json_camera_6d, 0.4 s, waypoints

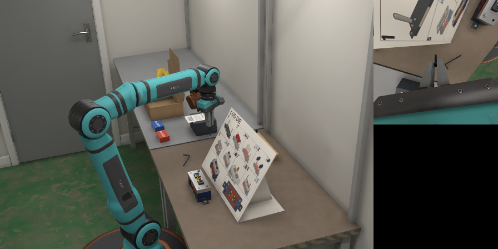R 101 -7 1992, 7 89 46, -65 39 -66, 8. Base. Camera 1108, -6 -89 -46
{"arm": {"position": [0.101, -0.007, 1.992], "rotation": [0.760, 0.249, -0.601, -0.646, 0.391, -0.655], "gripper": 0.008}, "base": [0.000, 0.000, 0.000]}

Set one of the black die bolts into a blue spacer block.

{"arm": {"position": [0.023, 0.096, 1.888], "rotation": [0.936, 0.106, -0.337, -0.347, 0.445, -0.825], "gripper": 0.000}, "base": [0.000, 0.000, 0.000]}
